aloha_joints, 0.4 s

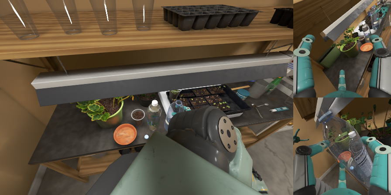R joints -50 -5 69 123 153 -76 84, 142 -418 258, 99 15 0, 8 -52 -85, 83, tips 0 -44 146, 53 29 147, -38 23 146. L joints 83 53 -97 87 -17 64 147, 522 127 391, 0 -100 -7, -100 0 -5, 142, tips 0 82 147, 71 -41 147, -71 -41 147. Torso joints 481. Camera 69 -66 719, 40 -58 -71, -82 -57 0
[1.441, 0.929, -1.686, 1.524, -0.302, 1.124, 2.563, 1.00, 0.000, 0.082, 0.147, 0.071, -0.041, 0.147, -0.071, -0.041, 0.147, -0.865, -0.093, 1.196, 2.147, 2.673, -1.330, 1.469, 0.58, 0.000, -0.044, 0.146, 0.053, 0.029, 0.147, -0.038, 0.023, 0.146, 0.481]

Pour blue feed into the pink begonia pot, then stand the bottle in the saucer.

[1.441, 0.929, -1.686, 1.523, -0.302, 1.125, 2.562, 1.00, 0.000, 0.082, 0.147, 0.071, -0.041, 0.147, -0.071, -0.041, 0.147, -0.781, -0.107, 1.329, 2.178, 2.608, -1.328, 1.282, 0.48, 0.001, -0.040, 0.146, 0.035, 0.017, 0.146, -0.031, 0.025, 0.146, 0.481]
